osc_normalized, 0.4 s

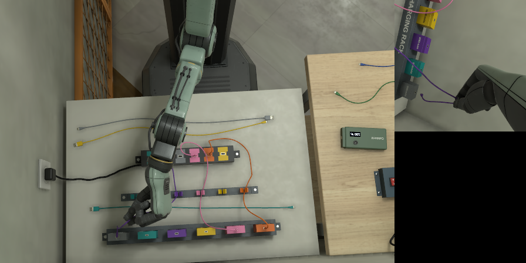R 657 -223 1109, 46 -80 -39, 87 49 0, 0, tips 21 49 149, 22 63 151, 8 54 76, -14 52 67. Base. Camera 668 -54 2269, -20 1 -98, 5 100 0

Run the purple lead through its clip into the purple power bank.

[0.006, 0.018, -0.003, 0.029, 0.013, -0.028, 1.00, 0.003, 0.007, -0.005, 0.007, -0.012, -0.004, 0.000, 0.000, 0.000, 0.000, 0.000, 0.000, 0.000, 0.000, 0.000]
